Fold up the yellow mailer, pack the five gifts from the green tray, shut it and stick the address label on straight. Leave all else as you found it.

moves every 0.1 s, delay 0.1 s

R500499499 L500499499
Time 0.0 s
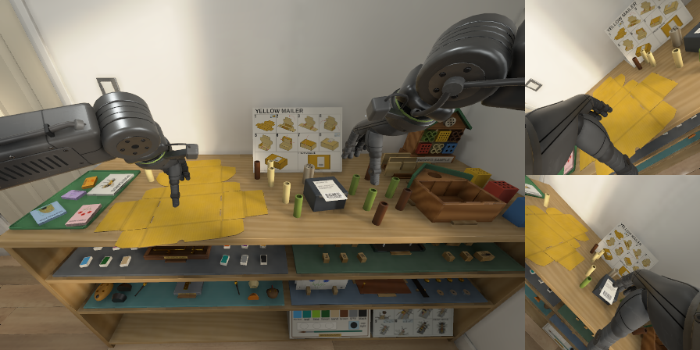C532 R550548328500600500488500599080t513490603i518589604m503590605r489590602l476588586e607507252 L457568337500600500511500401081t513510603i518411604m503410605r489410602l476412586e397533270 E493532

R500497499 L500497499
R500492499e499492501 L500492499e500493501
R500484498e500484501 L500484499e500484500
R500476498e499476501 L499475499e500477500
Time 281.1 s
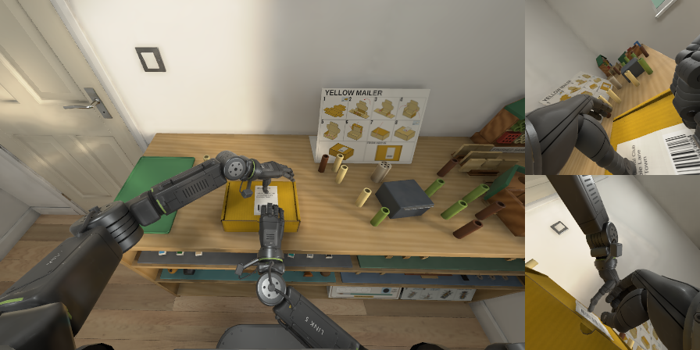C549 R505628320502549587502413549014t512526604i518553605m504552605r489553602l477554592e565628225 L517630347529595511410531468081t513506603i518411604m503410605r490410602l476412586e426594290 E500549

R500498482 Lt499500500
R500498485
R500499491
hold
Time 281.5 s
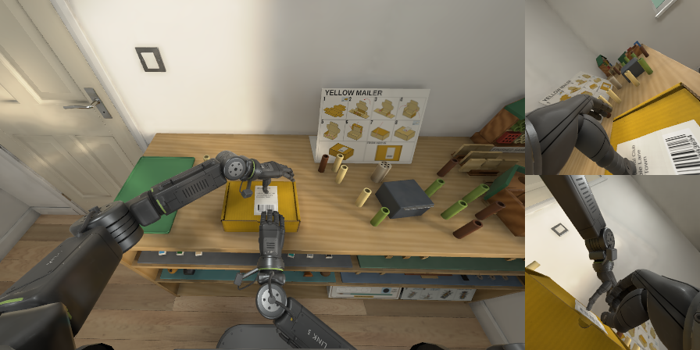C549 R505628314502549587502413549014t512526604i518553605m504552605r489553602l477554592e566628221 L517630347529595511410531468081t513506603i518411604m503410605r490410602l476412586e426594290 E500549

R500499499
hold
hold
R515490499t500494500i500506500m500507500r500507500l500507500 L495502505500498500500t500501500
R529480500499499500500t500488500i500512500m500512500r500512500l500511500 L489502510500497500500
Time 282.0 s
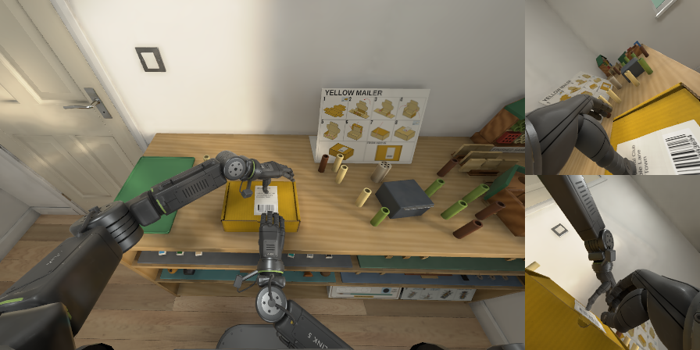C549 R505627314502549587502413549014t512526604i518553605m504552605r489553602l477555592e567627220 L517630347529595511410531468081t513506603i518411604m503410605r490410602l476412586e426594290 E500549

R542476502498498500500t500484500i500517500m500516500r500517500l500516500 L485502515501496499500t499501500e494496500
R546478504496498500500t501482500i500518500m500518500r501513501l500517499 L484502513501495499500
R548483506494497499500r501512500e545485500 L488502502t496502499
R548486508492496499500 L493502488500497500500t495502499
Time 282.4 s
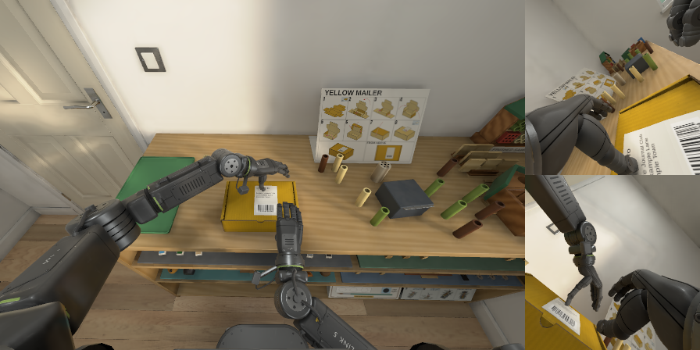C549 R520620315500552585501415552051t513508604i518572605m504571605r489570603l477574592e581624218 L512630352528595512412531463081t516504604i518411604m503410605r490410602l476412586e423592290 E500549

R548488509492494499500t500497500 L497502478500498499500t495503499
R549488509491494499500 L498502474500498499500
R549488508491494499500e558462511 L499501472501498499500
R549488508491495499500e558454512 L500501472500498500500t502503500
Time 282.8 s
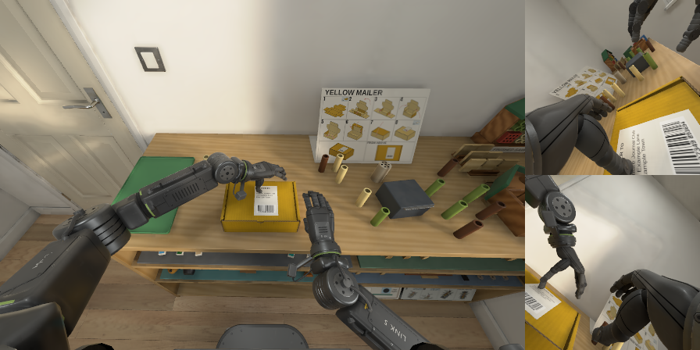C549 R537616318495561579496421561060t513503604i518576605m503576605r490576602l477577591e601613220 L511630345528595513414531460081t509504603i518411604m503410605r490410602l476412586e418594286 E500549

R549489508491495499500e556446512 L500501472500498500500t504502500
R549489509491495498500e553439511 L499501473500498500500
R549489509491495498500e548432510 L499501473500498499500t504501500
R545489508492495499500e540429510 L500501475500498499500t503501500
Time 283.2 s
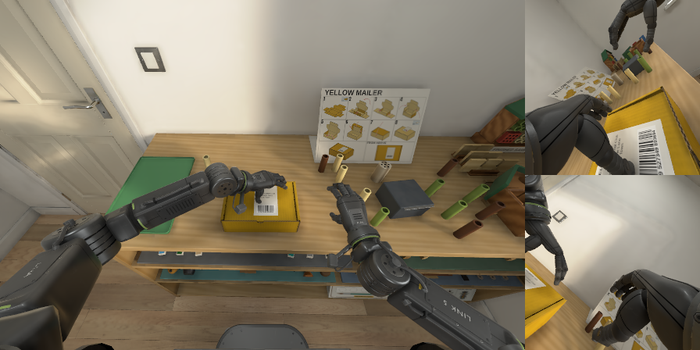C549 R554612321490570571490428569060t513503604i518576605m503576605r490576602l477577591e621592224 L510630336527595514415531458081t512505603i518411604m503410605r490410602l476412586e414596281 E500549

R530491506495497499500e525449508 L507501481
R514495503e511475505 L514500490t503501500
Re502495502 L519500496
L521500499
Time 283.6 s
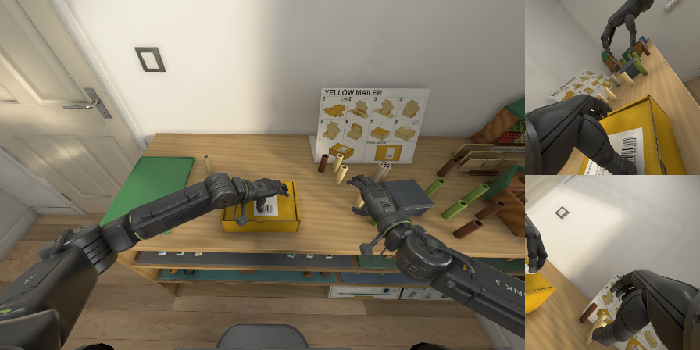C549 R564610323488574566487433573060t513503604i518576605m503576605r490576602l477577591e627578226 L513630330528595514415531457081t514507603i518411604m503410605r490410602l476412586e416599281 E500549

R500500499500500500500 L521500499
L520500500
L514500508500499500500t500499500
L506500517500498500500
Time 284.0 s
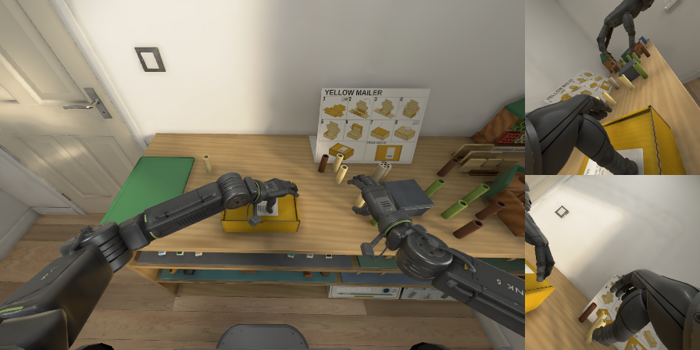C549 R564610323488574566487433573060t513503604i518576605m503576605r490576602l477577591e627578226 L521631330528595514415531457081t515507603i518411604m503410605r490410602l476412586e422601283 E500549

L501500524t499500500
L499500526501497499500t498500500
L498500527t497500500
L498500527501497499500
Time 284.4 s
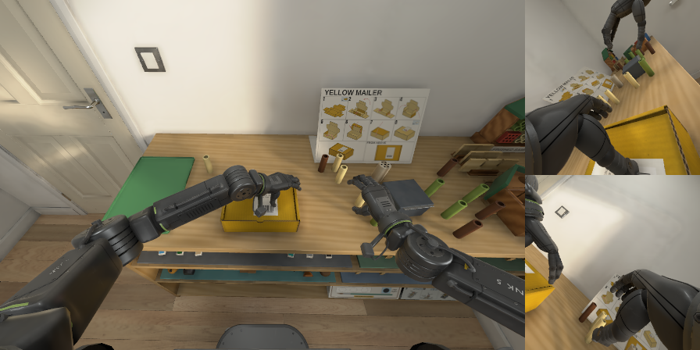C549 R564610323488574566487433573060t513503604i518576605m503576605r490576602l477577591e627578226 L522630339527595515416531454081t516507603i518411604m503410605r490410602l476412586e426599286 E500549

R499499499 L499501527t496499500
L499501527501498500500t495499500
L499501527501498500500
L498501526501497499500t495499500
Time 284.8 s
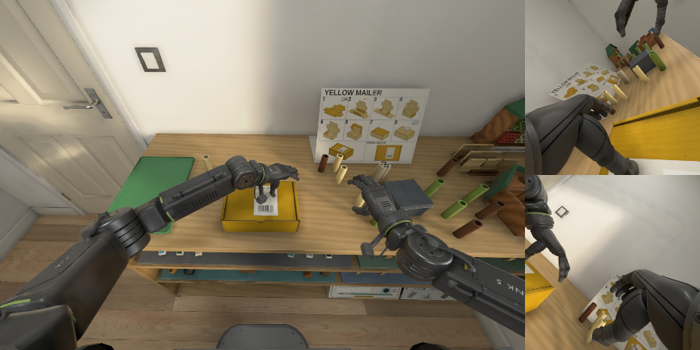C549 R564610323488574566487433573060t513503604i518576605m503576605r490576602l477577591e627578226 L522630349526595515417530452081t515507603i518411604m503410605r490410602l476412586e430596290 E500549

L498501518501498499500t495499500
L498502509
Lt495499500
hold
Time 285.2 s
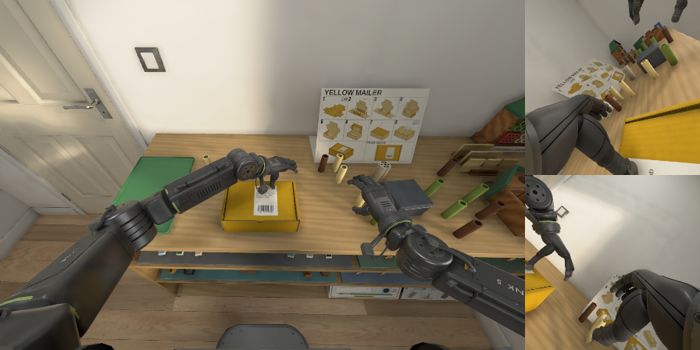C549 R564610323488574566487433573060t513503604i518576605m503576605r490576602l477577591e627578226 L522630354526595516419530450081t514507603i518411604m503410605r490410602l476412586e432595292 E500549

Lt494499500
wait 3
R498499499
hold
Lt494499499
hold
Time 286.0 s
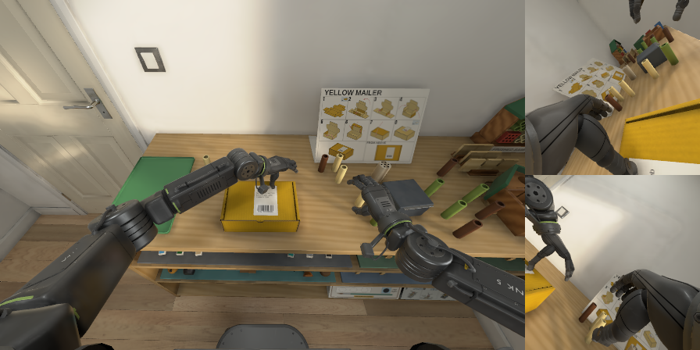C549 R564610323488574566487433573060t513503604i518576605m503576605r490576602l477577591e627578226 L522630355526595516419530450081t513507603i518411604m503410605r490410602l476412586e432595292 E500549

hold
Lt495499500
hold
L499500499t496499500
L499495499
L496482498t497499500
